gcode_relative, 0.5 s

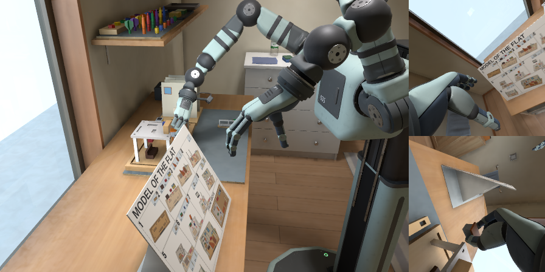R 578 -173 934, 42 -4 -91, 10 100 0, 5, tips 13 27 105, 13 51 106, 5 37 55, -8 35 49. L 434 357 1160, 0 0 -100, -100 0 0, 81, tips 13 10 103, 18 -89 104, 3 -89 105, -11 -90 102. Base. Camera 582 888 1458, -8 -89 -46, -99 10 -1

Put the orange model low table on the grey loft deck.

T1 G91 G1 X60.5 Y-74.6 Z27.1 A-0.1 B0.0 C-5.0 S0.0
